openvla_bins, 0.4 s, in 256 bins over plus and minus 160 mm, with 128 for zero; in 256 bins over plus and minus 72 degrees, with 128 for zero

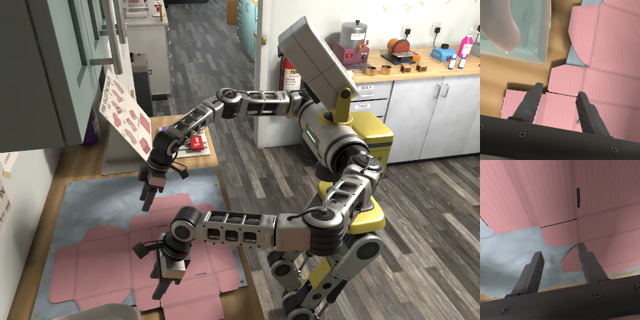R -294 131 1205, -38 86 34, 32 46 -83, 50. L -203 302 945, -42 78 46, -25 -59 77, 50. Base. Camera 842, 1 -84 -55

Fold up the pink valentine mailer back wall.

124 157 149 128 129 128 115 123 155 151 128 128 128 116 128 128 128
